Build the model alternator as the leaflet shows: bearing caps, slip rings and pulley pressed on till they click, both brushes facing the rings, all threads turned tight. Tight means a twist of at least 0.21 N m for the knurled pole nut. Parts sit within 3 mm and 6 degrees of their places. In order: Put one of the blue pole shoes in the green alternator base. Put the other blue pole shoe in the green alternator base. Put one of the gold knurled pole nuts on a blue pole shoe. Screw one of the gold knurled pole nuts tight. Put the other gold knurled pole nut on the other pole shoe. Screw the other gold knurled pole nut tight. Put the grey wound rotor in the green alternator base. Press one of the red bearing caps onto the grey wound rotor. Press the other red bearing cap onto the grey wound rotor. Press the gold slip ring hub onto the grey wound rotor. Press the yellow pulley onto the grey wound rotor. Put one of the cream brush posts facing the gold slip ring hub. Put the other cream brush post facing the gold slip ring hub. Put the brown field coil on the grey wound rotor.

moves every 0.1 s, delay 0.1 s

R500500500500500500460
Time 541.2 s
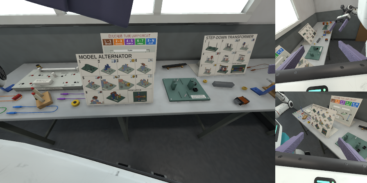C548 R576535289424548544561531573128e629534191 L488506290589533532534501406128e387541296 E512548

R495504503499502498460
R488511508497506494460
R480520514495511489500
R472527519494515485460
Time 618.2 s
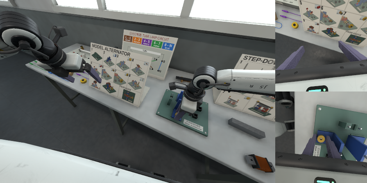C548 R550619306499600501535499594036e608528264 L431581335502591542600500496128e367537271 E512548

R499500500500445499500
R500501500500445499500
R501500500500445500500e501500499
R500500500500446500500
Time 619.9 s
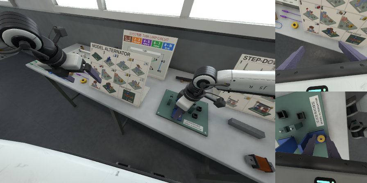C548 R550620306499600501425500434036e609530264 L431581335502591542600500496128e367537271 E512548

hold
hold
hold
hold
R500500500500513500500
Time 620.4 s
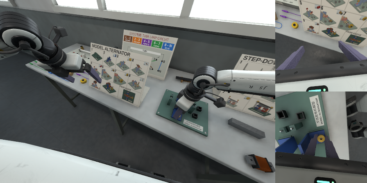C548 R550620306499600501425500434027e609530264 L431581335502591542600500496128e367537271 E512548

R500500500500534500495
R500500500500549500500
R500500500500554501500e498497501
R500500500500555501500
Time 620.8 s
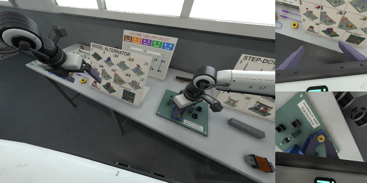C548 R550620306500600501404500472027e609530264 L431581335502591541600500496128e367537271 E512548

R500500500500554501500
R499500500500554501500
R499500500500555502500
R499500500500555502500e502497498
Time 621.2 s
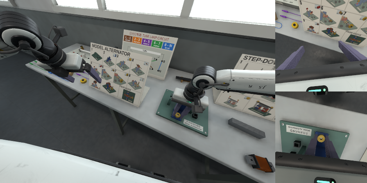C548 R550620306500600501414500551027e608529264 L431581335502591541600500496128e367537271 E512548

R499500500501555502500
R499500500501554501500
R499500500500554501500
R499500500500555501500e501498499
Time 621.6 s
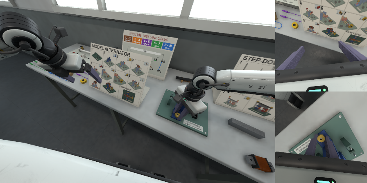C548 R550620306500600501479499598027e608529264 L431582335502591542600500496128e367537271 E512548

R499500500501555501500
R499500501501554501500
R499500501501554501500e501499499
R499500501501555501500
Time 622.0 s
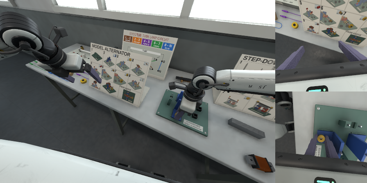C548 R550620306500600500557500582027e608528264 L431582335502591541600500496128e367537271 E512548

R499500501501555501500e499496500
R499500501501554501500
R499500501500554501500
R499500501500555501500
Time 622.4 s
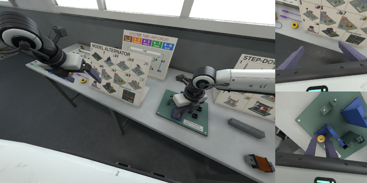C548 R550620306500600501599500514027e608527265 L431581335502591542600500496128e367537271 E512548

R500500501501555501500e501498499
R500500501501555501500
R500500501501555501500e499497500
R500500501501555501500
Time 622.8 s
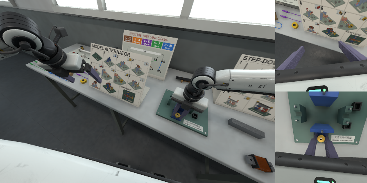C548 R550620306500600501577500436027e608527265 L431582335502591542600500496128e367538271 E512548

R500500501501554502500
R500500501501554502500e500497499
R500500501500555501500
R500500500500543500500
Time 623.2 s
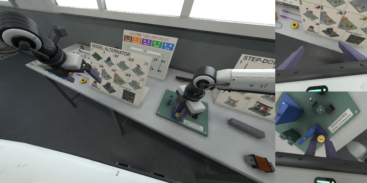C548 R550620306499600501506501400027e607526265 L431581335502591542600500496128e367537271 E512548

R500500500500520500500
R500500500500505500500
hold
hold
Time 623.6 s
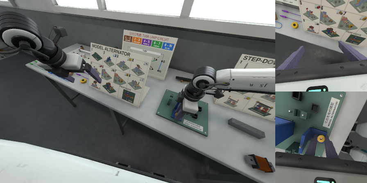C548 R550620306500600501468501405027e607525265 L431581335502591542600500496128e367537271 E512548

R500500500500500500510
R500500500500500500509
hold
hold
R500500500500488500500
